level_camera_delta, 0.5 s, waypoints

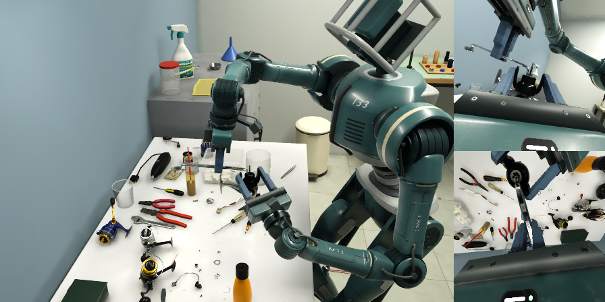R -35 571 936, -12 99 0, -1 0 -100, 12. L 48 600 933, -42 -43 80, 90 -9 43, 56. Base. Camera 1609, -1 49 87, 100 2 0

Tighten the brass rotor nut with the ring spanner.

R500502500500499502488 L500500500500500500491 B500500500
